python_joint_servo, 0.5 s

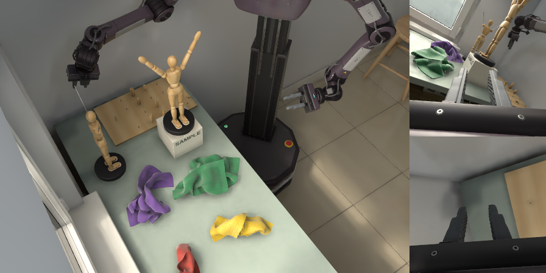R joints 13 36 20 69 -40 -84 -28, 456 -631 1012, -5 -44 -90, -64 70 -31, 31. L joints -21 38 -65 65 56 66 -108, 193 150 911, 64 -76 12, -72 -54 43, 30. Torso joints 933. Base. Camera 1319 219 2207, -54 -21 -82, -34 94 -2
right.servo_j([0.233, 0.629, 0.346, 1.205, -0.693, -1.474, -0.481])
right.gripper.move(0.031)
left.servo_j([-0.373, 0.670, -1.130, 1.142, 0.983, 1.158, -1.888])
left.gripper.move(0.030)
torso.move(0.933)
base.move(0.000, 0.000, 0.000)

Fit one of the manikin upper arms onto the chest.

right.servo_j([0.120, 0.614, 0.170, 1.102, -0.603, -1.518, -0.402])
